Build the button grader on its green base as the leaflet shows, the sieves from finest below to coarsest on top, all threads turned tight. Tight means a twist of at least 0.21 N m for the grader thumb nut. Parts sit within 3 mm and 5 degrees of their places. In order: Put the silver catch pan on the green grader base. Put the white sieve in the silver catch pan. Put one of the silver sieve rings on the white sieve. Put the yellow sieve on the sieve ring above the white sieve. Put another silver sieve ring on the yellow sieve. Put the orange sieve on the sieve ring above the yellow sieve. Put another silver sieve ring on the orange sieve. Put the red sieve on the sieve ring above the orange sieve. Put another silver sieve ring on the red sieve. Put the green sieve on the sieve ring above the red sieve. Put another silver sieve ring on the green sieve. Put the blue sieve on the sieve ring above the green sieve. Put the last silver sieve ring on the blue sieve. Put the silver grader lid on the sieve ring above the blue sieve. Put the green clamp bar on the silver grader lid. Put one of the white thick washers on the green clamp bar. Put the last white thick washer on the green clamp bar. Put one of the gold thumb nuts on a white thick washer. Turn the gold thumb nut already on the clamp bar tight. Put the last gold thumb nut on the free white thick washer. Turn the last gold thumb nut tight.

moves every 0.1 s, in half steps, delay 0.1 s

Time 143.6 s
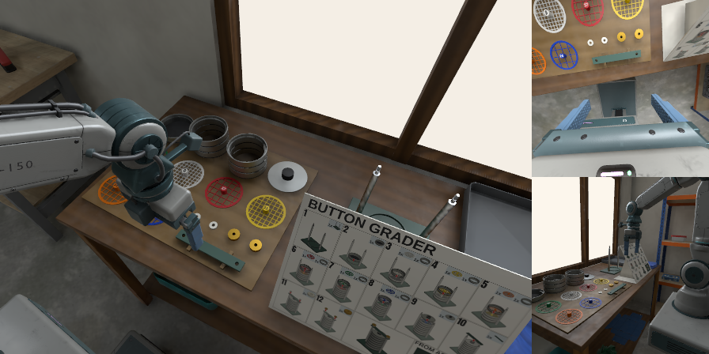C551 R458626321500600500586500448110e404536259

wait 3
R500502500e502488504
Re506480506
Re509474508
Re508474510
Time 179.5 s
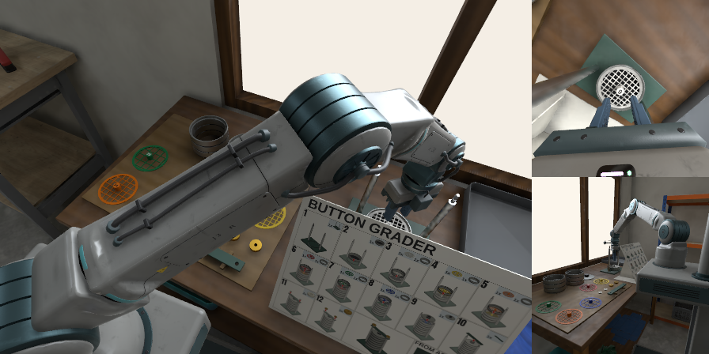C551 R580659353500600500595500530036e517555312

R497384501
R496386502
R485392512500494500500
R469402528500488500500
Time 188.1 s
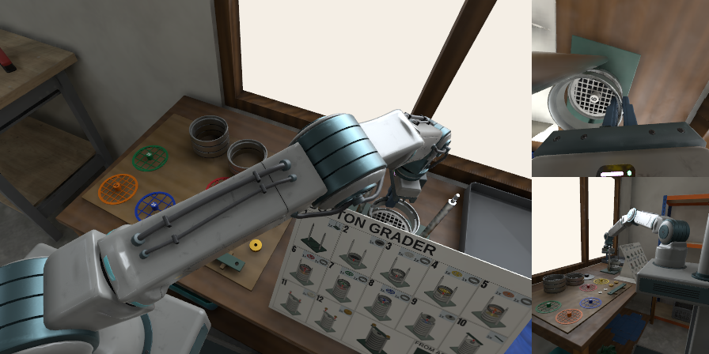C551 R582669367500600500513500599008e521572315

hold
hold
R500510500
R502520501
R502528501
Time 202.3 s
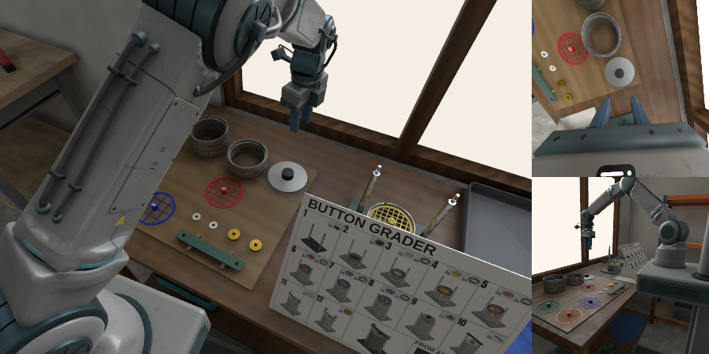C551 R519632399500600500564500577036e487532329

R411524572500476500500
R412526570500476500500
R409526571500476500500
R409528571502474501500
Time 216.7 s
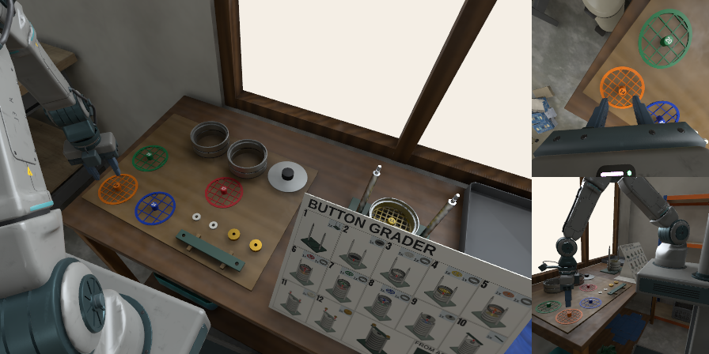C551 R393669386500600500595500530043e412535346

R506554501
R508568503
R504560500
R502542501
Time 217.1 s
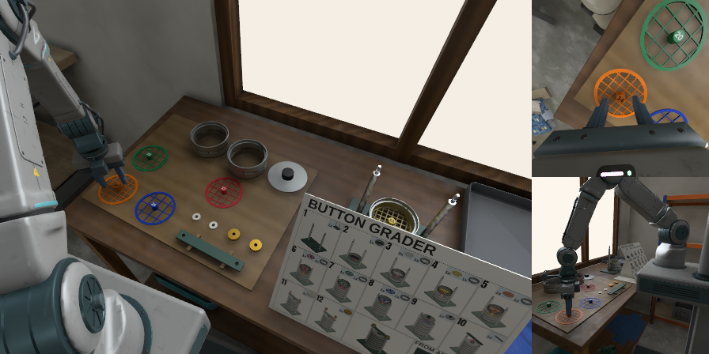C551 R394680386501600500595500530043e411542350

R500520500
hold
hold
hold
hold
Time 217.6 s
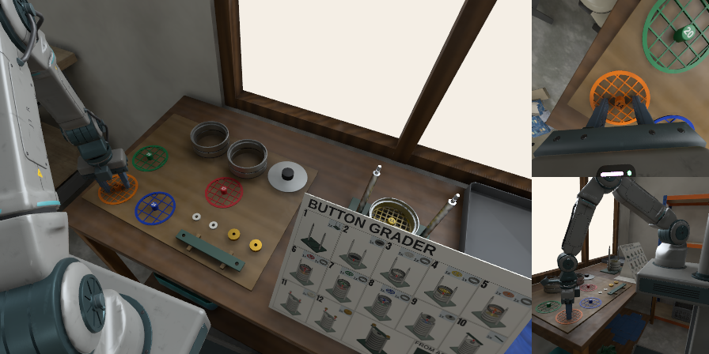C551 R394684386500600500595500530043e410546353

R500500500500500500460
R500500500500500500460
R500500500500500500461
hold
R501492498
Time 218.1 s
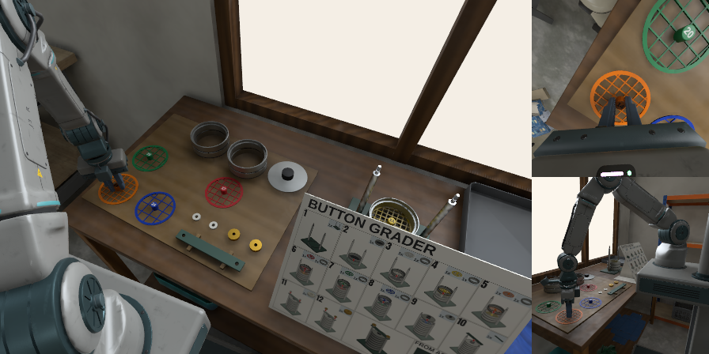C551 R394684386500600500595500530017e410546353

R501480498
R514460497
R536440494
R567434487499500502500
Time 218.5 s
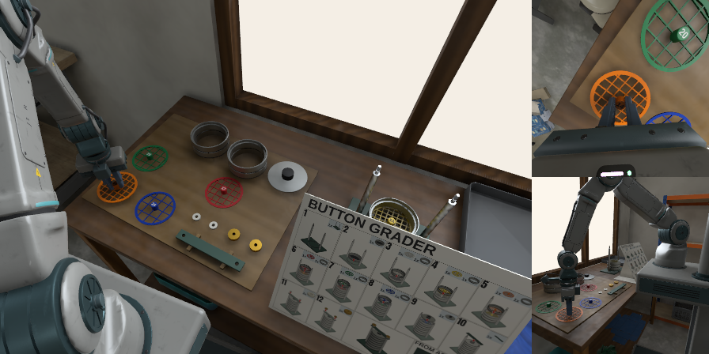C551 R395681386500600500595500530017e411543351

R592444481
R607454479
R611458480
R613458478
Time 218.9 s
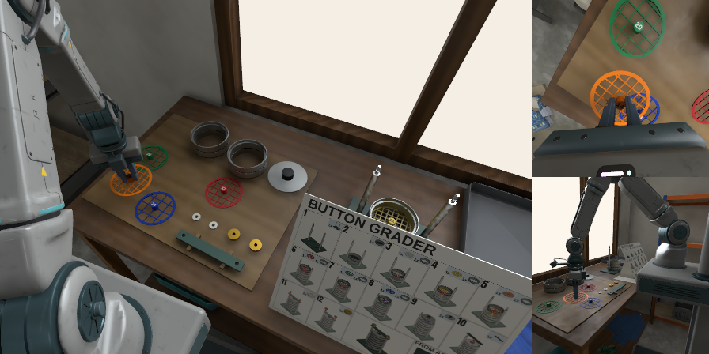C551 R412669383499600500595500530017e425532346

R613458478
R611458480
R610458479
R611458477
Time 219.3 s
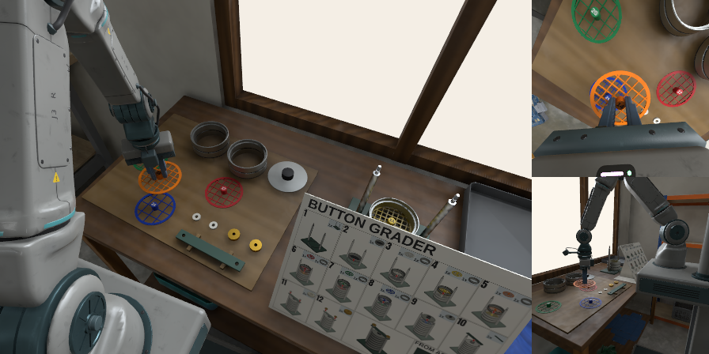C551 R434660379499600500595501530017e441524339

R611458477
R613458478
R613458478
R613458478
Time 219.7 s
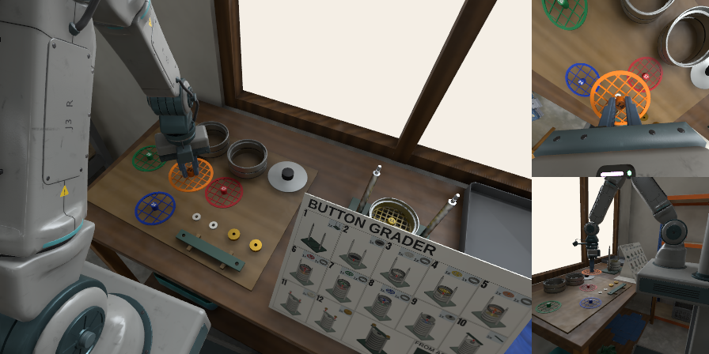C551 R457652375499600500595501530017e455518330

R611460480
R611460480
R611460477
R613460478
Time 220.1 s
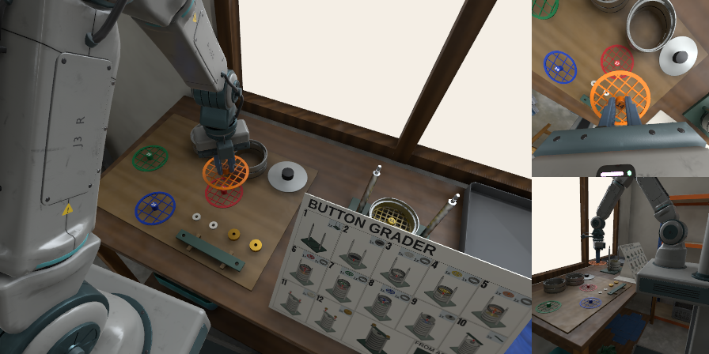C551 R480644371499600500595501530017e466515320

R613462478
R613462478
R611462477
R613462478
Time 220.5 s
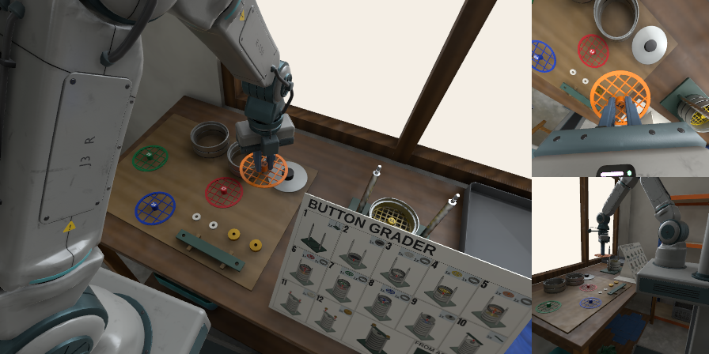C551 R503635367499600500595501530017e474514313

R613464478
R613464478
R613464478
R613464478
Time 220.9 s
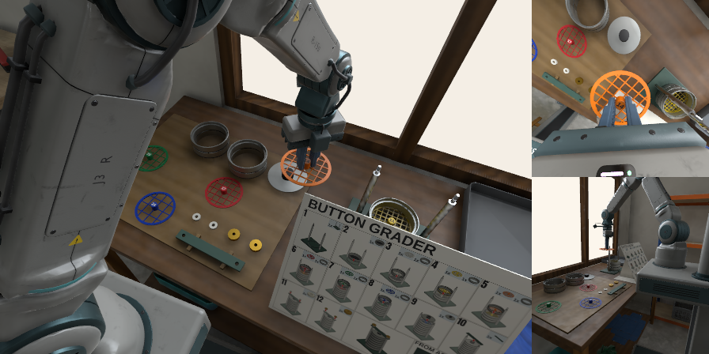C551 R525628363499600500595501530017e482516309

R613464478
R613464478
R613464478
R613464478
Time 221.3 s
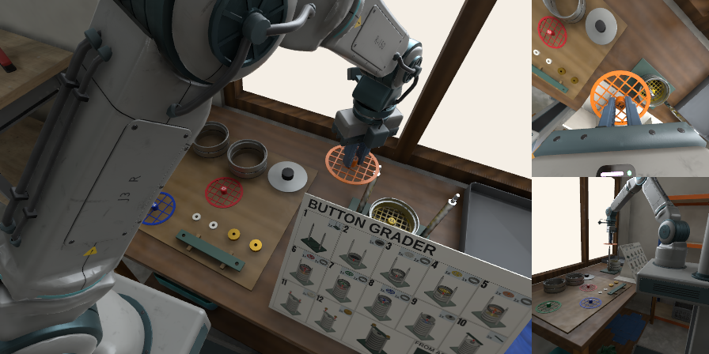C551 R548620358499600500595501530017e491521306

R613466478
R605486478
R594520481
R569562487
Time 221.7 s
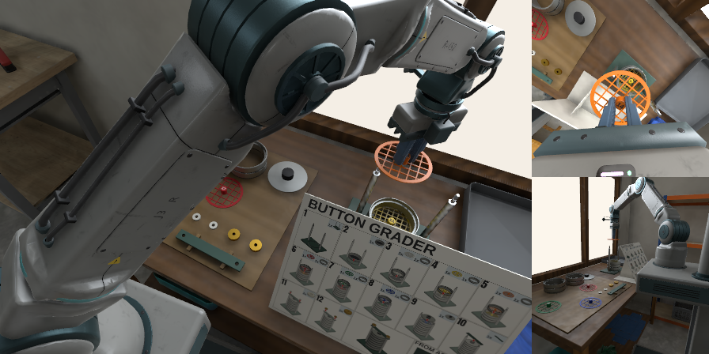C551 R571614354499600500595501530017e502531306

R536596494
R510614499
R498620499
R497616501
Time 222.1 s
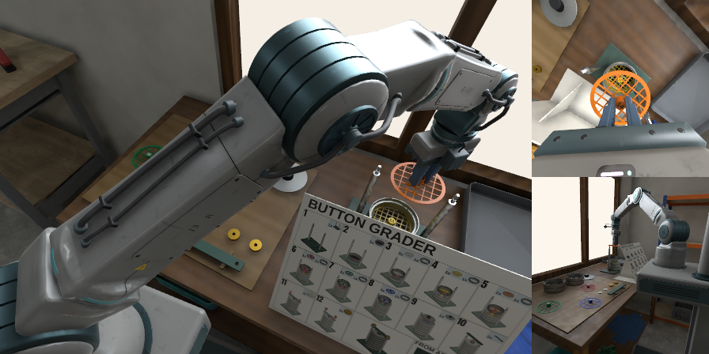C551 R580631353499600500595501530017e511543308

R498610499
R500588500
R500560500
R500532500
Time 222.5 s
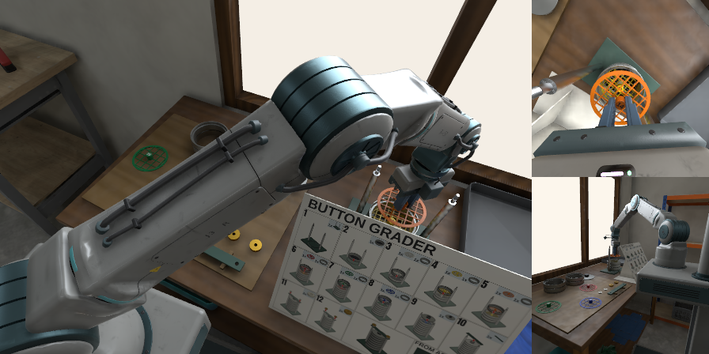C551 R580653353499600500595501530017e516552311

hold
hold
hold
hold
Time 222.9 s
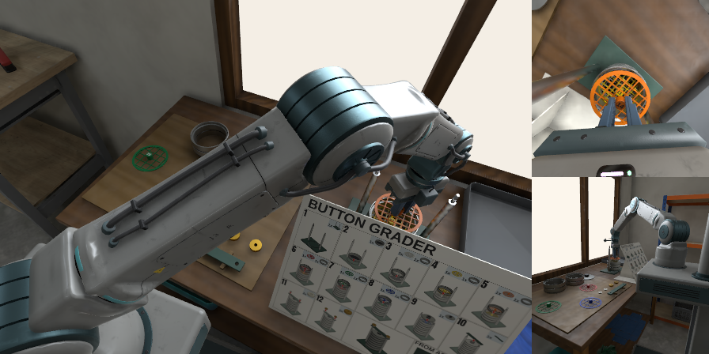C551 R580657353500600500595500530017e517554311

R497512501
R496524500
R497532498
R498528499
R500524500
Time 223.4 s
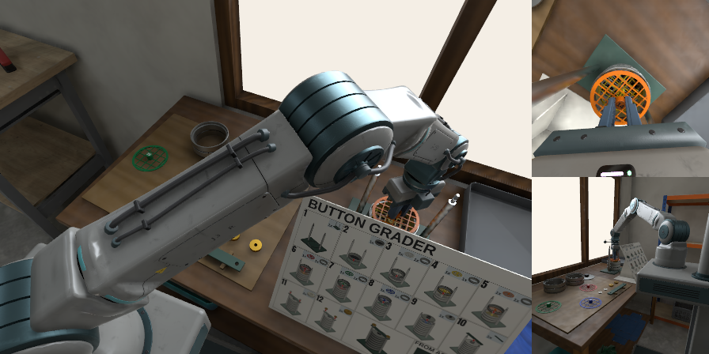C551 R580661352499600500595501530017e517556312

R500520500
R500512500
hold
hold
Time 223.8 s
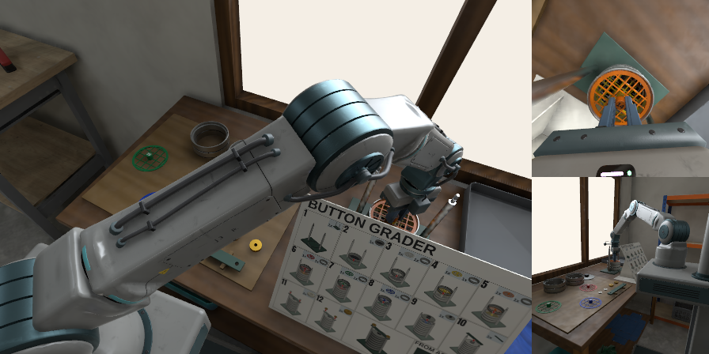C551 R580665352500600500595500530017e518558312

R500502500500500500519
hold
hold
hold
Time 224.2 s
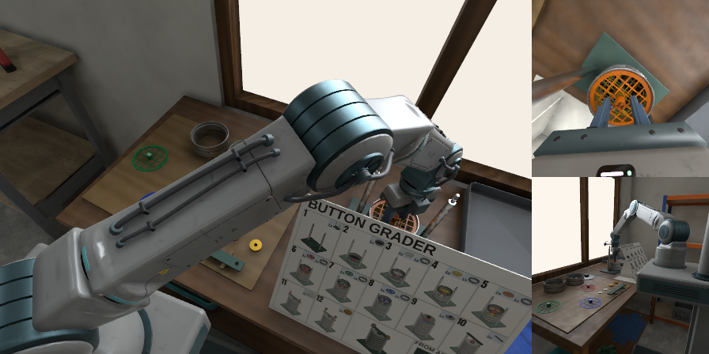C551 R580665352499600500595500530036e518559312

R500496500
R500486500
R500470500
R500442500
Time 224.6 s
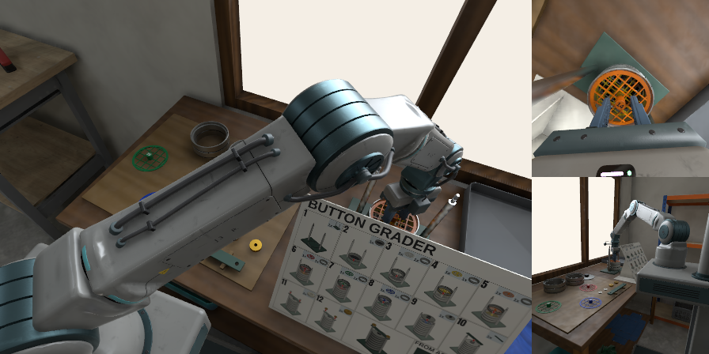C551 R580664352499600500595500530036e518558312

R500416500
R500394500
R498386499
R500382500
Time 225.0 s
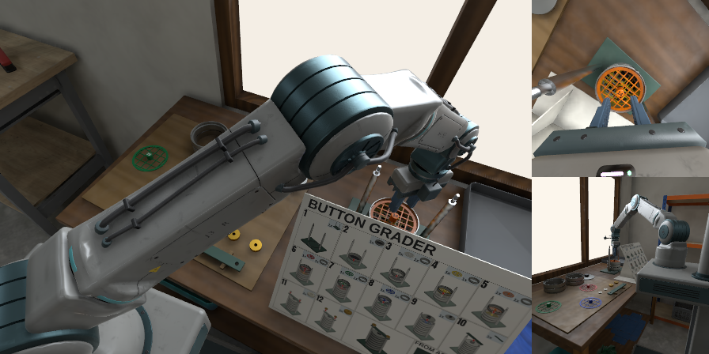C551 R580649352500600500595500530036e515549310

R496384502500498500500
R482392514500494500500
R462406531500486500500
R440448552499478502500
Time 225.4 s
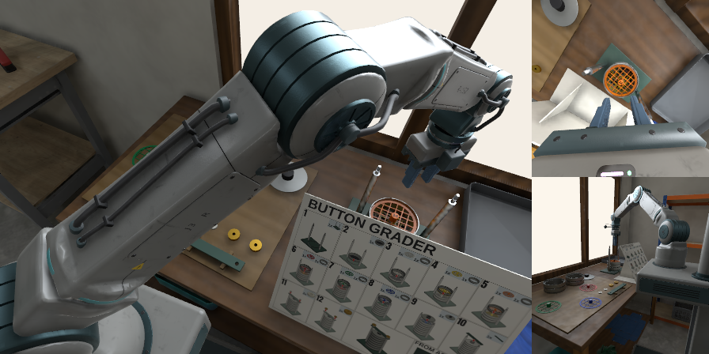C551 R578626353500600500595500531036e509539308

R424492566499472502500
R415526572500470500500
R412536573500468500500
R412540570500468500500
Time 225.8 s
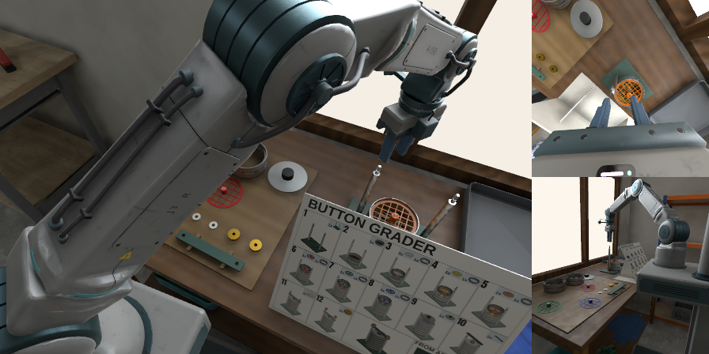C551 R564621365500600500588500548036e502533311

R415540569500470500500
R416542570500470500500
R416542570500468500500
R415542572500468500500
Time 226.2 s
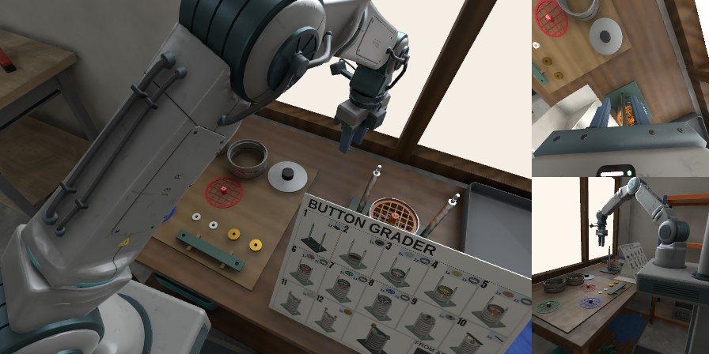C551 R547629379500600500575500566036e497532318

R414540571500470500500
R415540569500470500500
R415542569500470500497
R415542569500468500500
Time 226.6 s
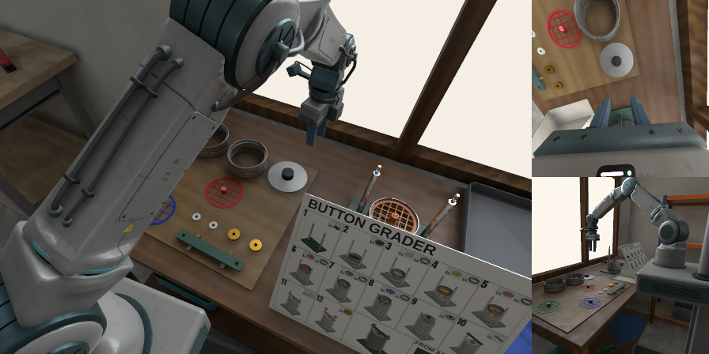C551 R529638393500600500559500581036e492535327

R415542569500470500500
R416540570502470501500
R415540572502470501500
R415542569500468500500
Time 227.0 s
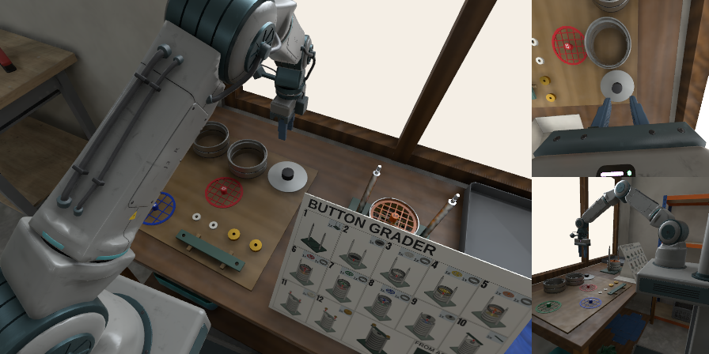C551 R512646407500600500540500591033e488541337

R416542568501470498500
R424546561501472498500
R437548553500476500500
R460544534500484500500
